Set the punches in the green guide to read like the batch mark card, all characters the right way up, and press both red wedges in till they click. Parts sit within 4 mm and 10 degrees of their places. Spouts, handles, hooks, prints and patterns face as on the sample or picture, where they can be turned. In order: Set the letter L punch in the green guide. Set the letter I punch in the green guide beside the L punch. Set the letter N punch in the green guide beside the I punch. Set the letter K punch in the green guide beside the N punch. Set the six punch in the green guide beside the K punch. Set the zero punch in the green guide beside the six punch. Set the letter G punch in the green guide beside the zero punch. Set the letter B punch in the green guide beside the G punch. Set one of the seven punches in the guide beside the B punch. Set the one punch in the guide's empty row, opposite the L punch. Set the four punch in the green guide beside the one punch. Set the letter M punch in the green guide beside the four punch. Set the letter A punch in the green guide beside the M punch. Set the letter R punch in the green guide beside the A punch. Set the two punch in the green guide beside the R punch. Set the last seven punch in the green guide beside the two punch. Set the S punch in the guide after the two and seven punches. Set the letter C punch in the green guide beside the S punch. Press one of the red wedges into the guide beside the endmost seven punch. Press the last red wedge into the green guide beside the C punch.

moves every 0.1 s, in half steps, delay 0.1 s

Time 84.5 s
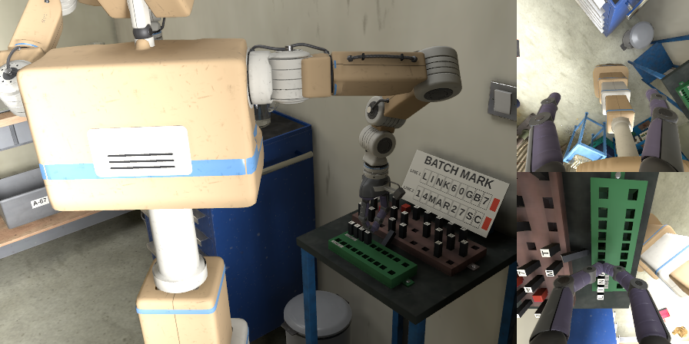C527 R558696555497600498418497443000t500494645i500505646e581589522 L422621620500600500600500492126t500575646i500426647e376543590

R500496500500514500500t500506495i500488491
R504496502501528498500t500489500i500509499
R506496505501544498500t500484501i500517501
R510496507501554498500t500485502
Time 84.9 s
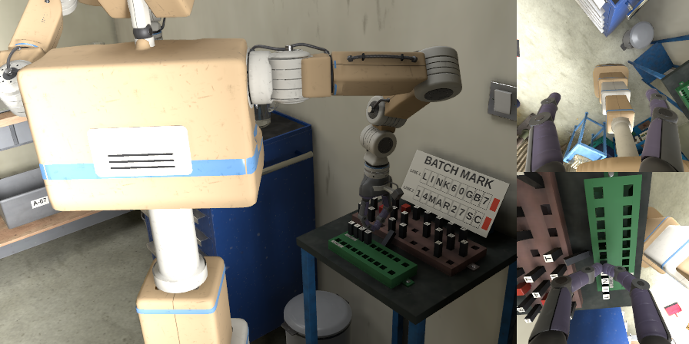C527 R559696555498600499410497456000t500490644i500507644e581589522 L422621620500600500600500492126t500575646i500426647e376543590

R513496510501558498500t500492501
R516498514500562500500i500504501
R519498516500562500500
R523496517501560498500t500501500
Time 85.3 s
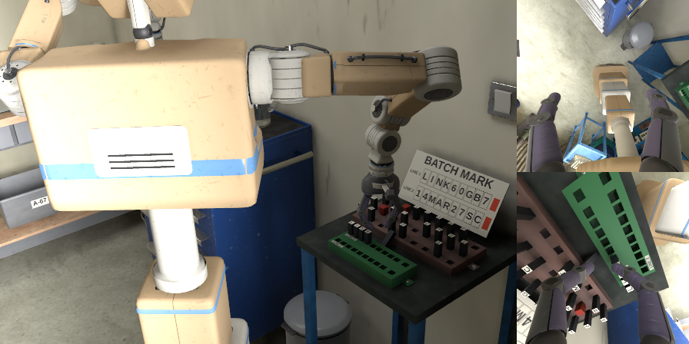C527 R562696558498600500400498500026t500478646i500521647e581589522 L422621620500600500600500492126t500575646i500426647e376543590

R521496516501560498500
R517496515499560497500
R516496514499562497500i500499499
R513498510501560498500t500501500
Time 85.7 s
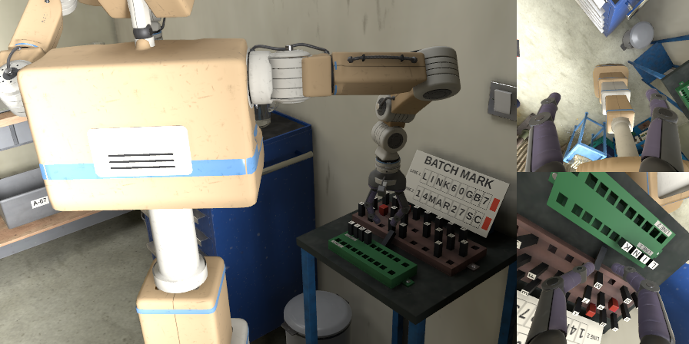C527 R567696562499600500410499545025t500479646i500521647e581589524 L422621620500600500600500492126t500575646i500426647e376543590

R512498508501558498500i500499500
R508502506498550499500
R504512502498536499500
R502530501500520500500
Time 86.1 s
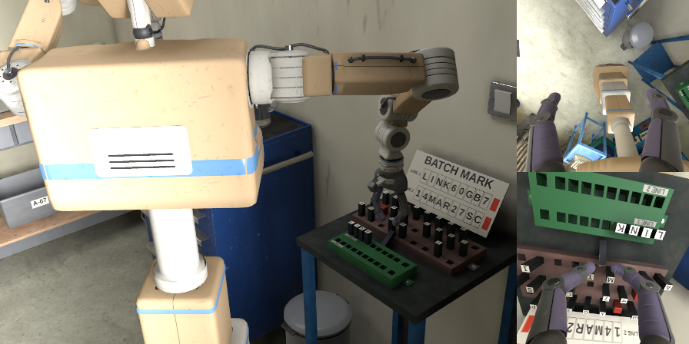C527 R570697564500600500436500577023t500480646i500520647e581590526 L422621620500600500600500492126t500575646i500426647e376543590

R500552500e492516540
R498554499
R498534499
R497518497
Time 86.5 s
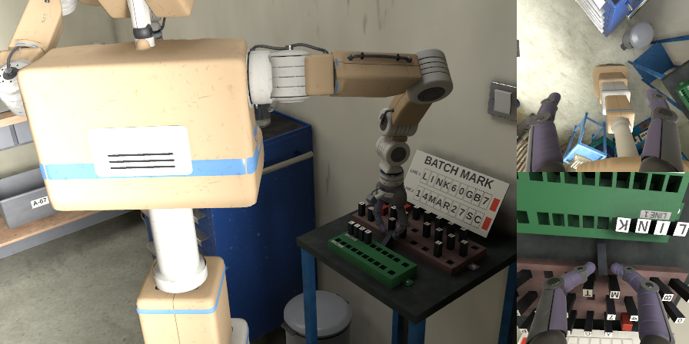C527 R570708565500600499440500580023t500480646i500520647e579593532 L422621620500600500600500492126t500575646i500426647e376543590

hold
hold
hold
Rt500504501i500494500
hold
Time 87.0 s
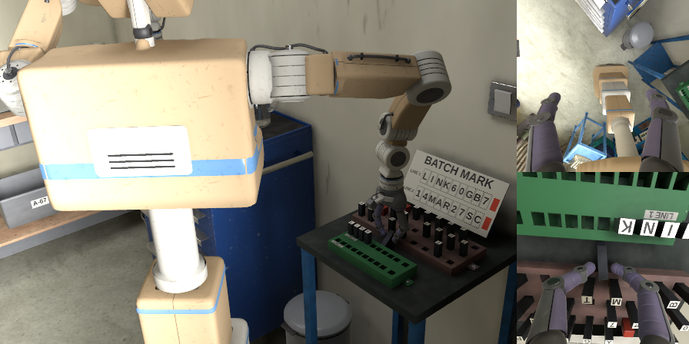C527 R570710565500600500440500580023t500480646i500520647e579594534 L422621620500600500600500492126t500575646i500426647e376543590

Rt500505500i500494500
Rt500506500i500494500
Rt500506500i500494500
Rt500501499i500497499
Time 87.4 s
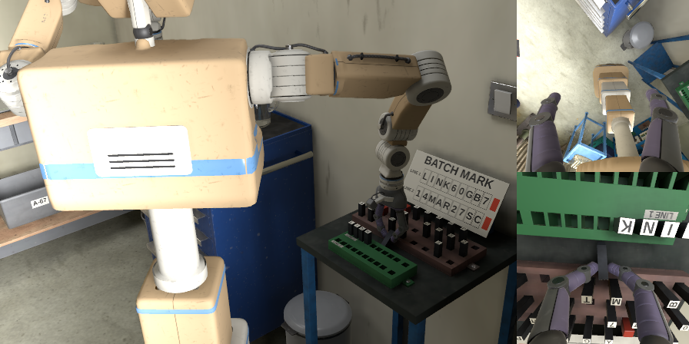C527 R570710565500600500440500580011t500486647i500514647e579594534 L422621620500600500600500492126t500575646i500426647e376543590

Rt500505497i500491496
Rt500509495i500484492
Rt500513494i500482491
Ri500483492
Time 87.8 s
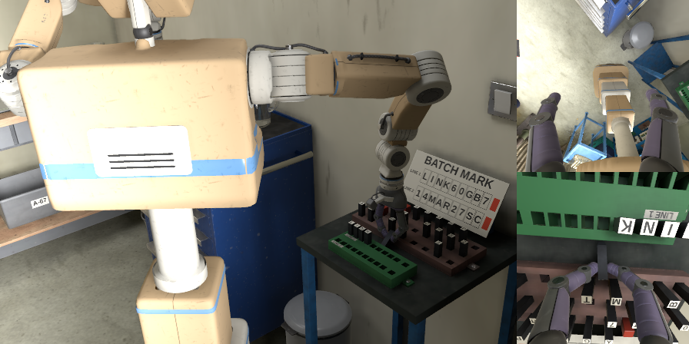C527 R570710565500600500440500580009t500486646i500512646e579594534 L422621620500600500600500492126t500575646i500426647e376543590

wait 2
Rt500512495
hold
R495494496501502498500
R492490494501506498500
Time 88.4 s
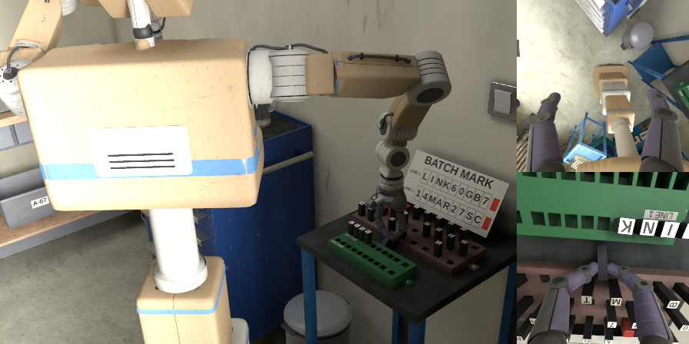C527 R570710565500600500440500580009t500487646i500512646e579594534 L422621620500600500600500492126t500575646i500426647e376543590

R488484492
R487482490500502500500
R485482489
R482484487
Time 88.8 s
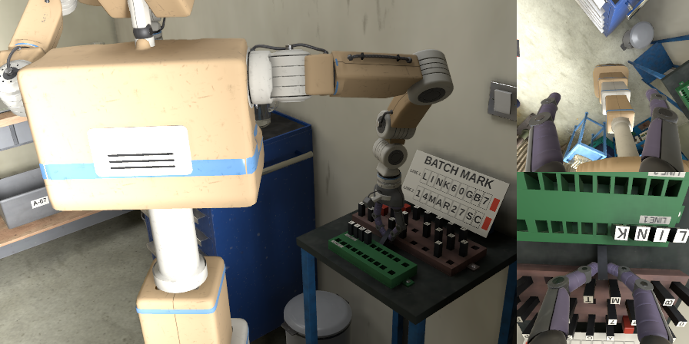C527 R569708563500600500442500582009t500487646i500512646e579593532 L422621620500600500600500492126t500575646i500426647e376543590

R481488484
R479490484
R480492486
R484496488
